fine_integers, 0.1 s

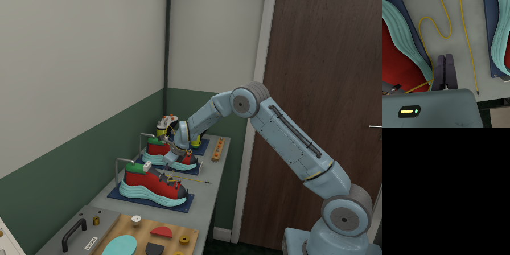R 662 -284 81, 41 -6 -91, -13 -99 0, 2. Camera 367 722 630, 19 -92 -33, -97 -22 7
66165,-28401,8096,30337,-1943,6640,176

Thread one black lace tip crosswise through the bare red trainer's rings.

65369,-29955,5559,30810,-1818,4367,0
